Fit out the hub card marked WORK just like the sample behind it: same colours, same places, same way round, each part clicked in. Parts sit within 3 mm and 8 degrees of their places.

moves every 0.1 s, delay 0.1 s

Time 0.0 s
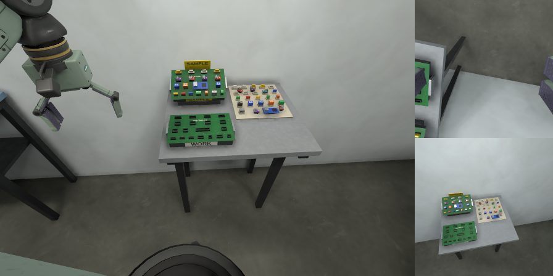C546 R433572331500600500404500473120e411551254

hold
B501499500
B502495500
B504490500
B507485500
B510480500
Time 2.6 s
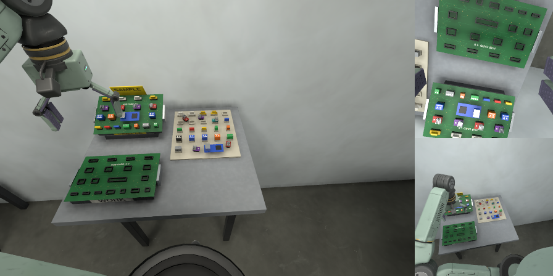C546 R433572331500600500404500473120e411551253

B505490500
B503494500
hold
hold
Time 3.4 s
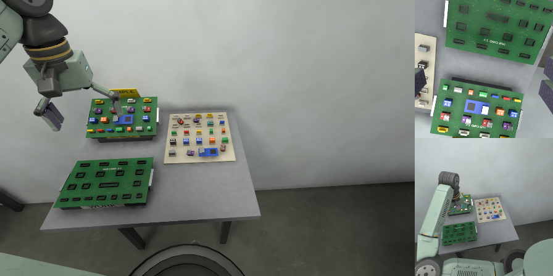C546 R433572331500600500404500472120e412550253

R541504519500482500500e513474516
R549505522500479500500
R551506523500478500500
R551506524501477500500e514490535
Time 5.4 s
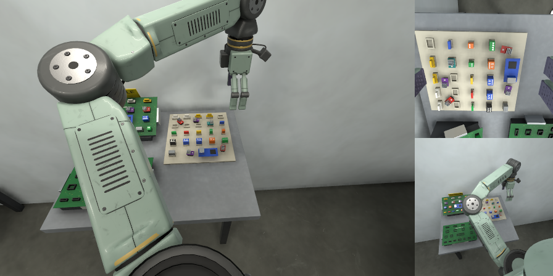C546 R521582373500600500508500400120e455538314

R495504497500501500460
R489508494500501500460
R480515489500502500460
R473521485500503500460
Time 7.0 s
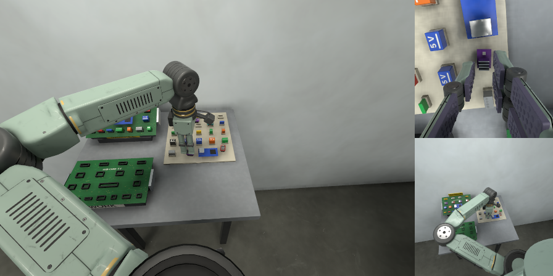C546 R485619353500600500492500400021e421557289

R500500500
hold
R500501500
R500506500
R501510499
R501509500
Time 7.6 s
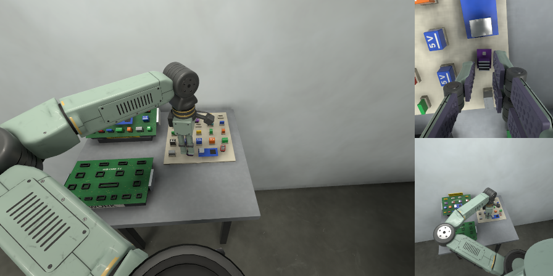C546 R485620353500600500493500400021e421558289

R500505500500500500479
R500502500
R500501500
hold
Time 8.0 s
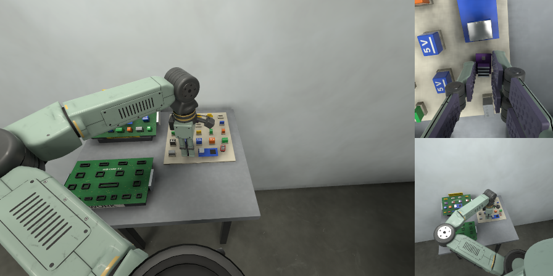C546 R485622353500600500493500400015e421559289

hold
hold
hold
hold
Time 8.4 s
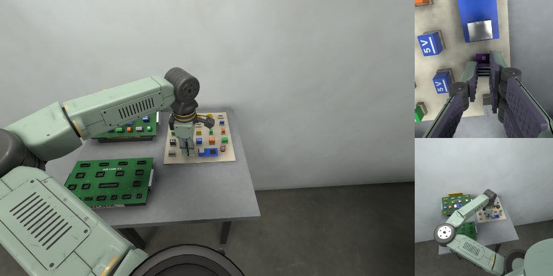C546 R485622353500600500493500400013e421559289

R500499500
R500494500
R498486500
R492474498500499500500
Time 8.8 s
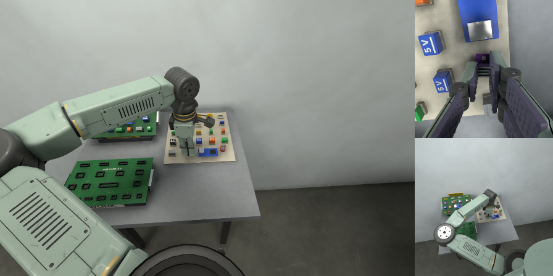C546 R485621353500600500493500400012e421559289

R484467495
R470472490499498500500
R457484487499498500500
R447493484499498500500
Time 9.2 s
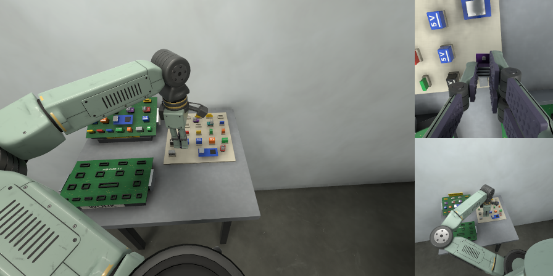C546 R478610350500600500494500400012e419554282

R445498483500497500500
R444500483500497501500
R444500483500497501500
R446500484
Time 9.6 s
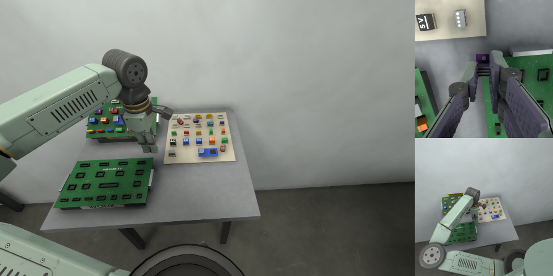C546 R455608343500600500498500400012e412556264

R444500484499498500500
R445500484499497500500
R446501484500497501500
R446501483500497501500
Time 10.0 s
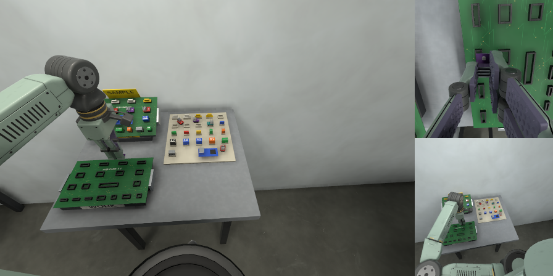C546 R434608337501600500501500400012e409559249

R446502484500497501500
R453507486
R463512489500498501500
R478512494
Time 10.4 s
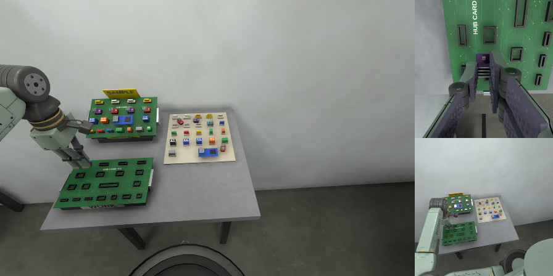C546 R408609329501600500506500400012e409562239

R490509498
R497505499
hold
hold
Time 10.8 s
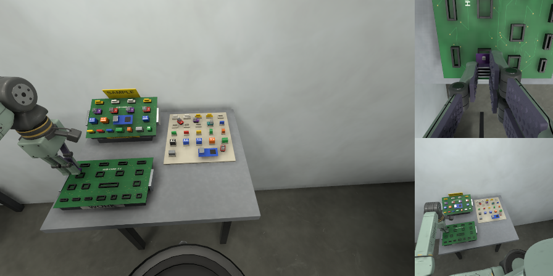C546 R402613327500600500507500400012e408564237

hold
R500502500
R500504500
R500507500
R500508500
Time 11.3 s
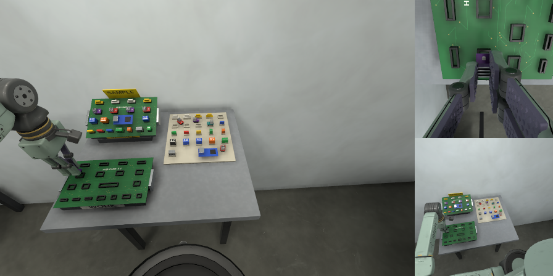C546 R402614327500600500507500400012e408564237

R500509500
R500508500
R500504500
R500501500
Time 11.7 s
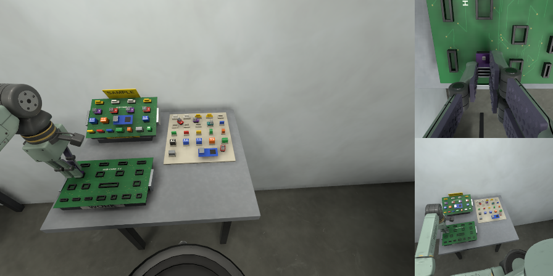C546 R402617327500600500507500400012e408566237

hold
hold
R500501500500500500514
R500501500500500499508
hold
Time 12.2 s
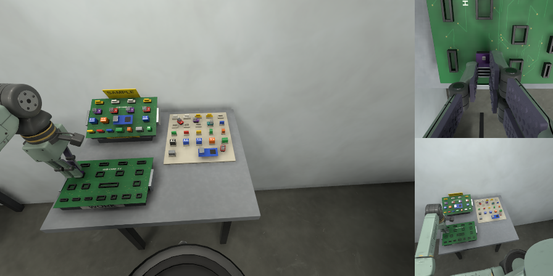C546 R402617327500600500507500400012e408565237

hold
R500496500
R500489500
R504486501500502501500
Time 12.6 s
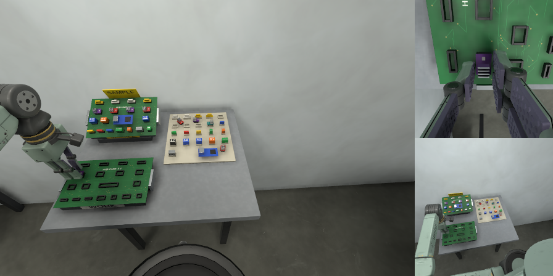C546 R402616327501600500507500400020e408566237

R511488501500503500500
R525493503500506500500
R540497506500510500500
R552499511500512500500
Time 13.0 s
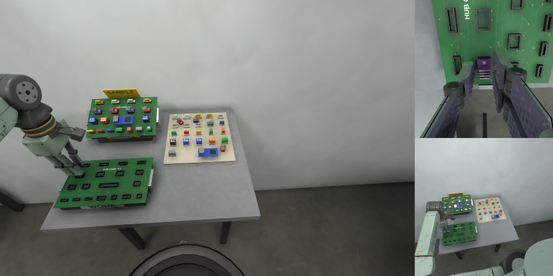C546 R408611327500600500502500400021e409563238

R558500515500513500500
R560501520499514500500
R559501526499514499500
R554500532500514499500
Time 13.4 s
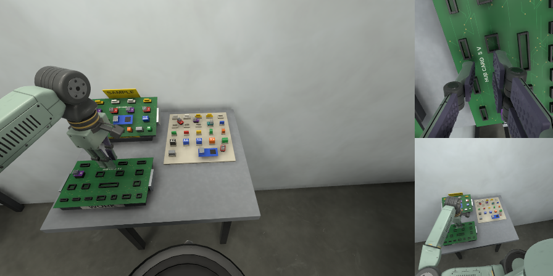C546 R428611333500600500485500401021e409561248

R551500537501514499500
R548500544500514499500
R542500548500514500500
R536500552501514500500
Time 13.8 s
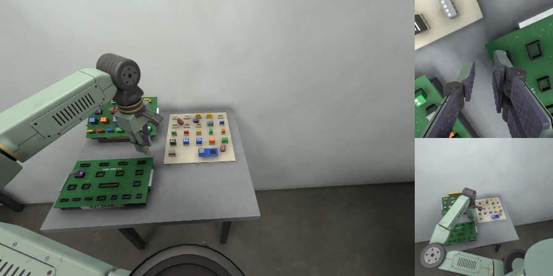C546 R454611350500600499462499407021e413560271

R530500556501514499500
R525501559501514499500
R520503561501514500500
R514508555501512500500
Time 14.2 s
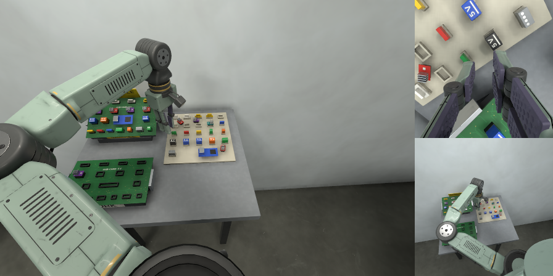C546 R466611371501600499446499416021e425560296

R509514545502510500500
R504516531502508501500
R501512517
R498507507501501500500
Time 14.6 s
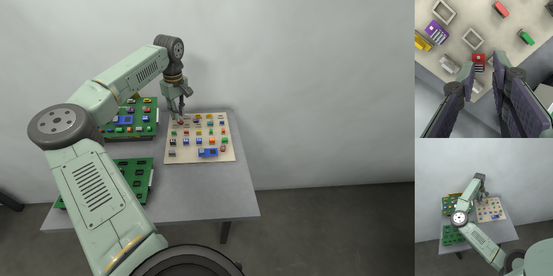C546 R473616393500600499431499428021e437564311

R498503502
hold
hold
hold
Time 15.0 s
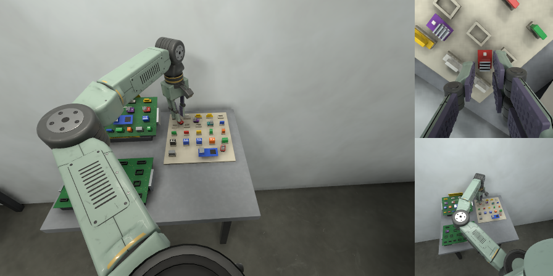C546 R472618395500600499430500428020e438565312

R499506500
R499512500
R499512500
R499507500500500500480
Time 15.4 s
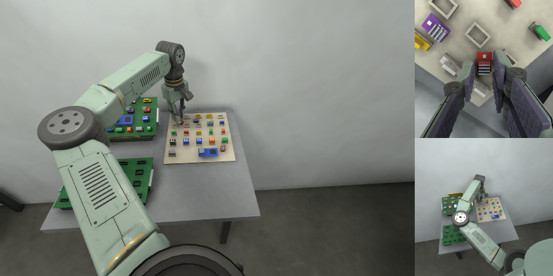C546 R472621395500600500430500428021e438566312

hold
hold
hold
hold
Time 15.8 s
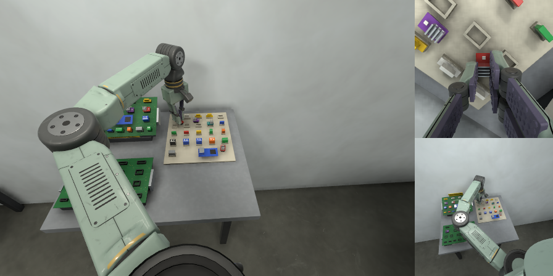C546 R472623395500600500430500428013e437567312

hold
hold
hold
R500499500
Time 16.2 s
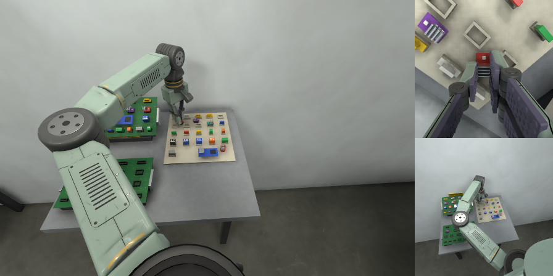C546 R472623395500600500430500428013e437567312

R500494500
R500486499501499500500
R499474492501497500500
R496466483500495500500
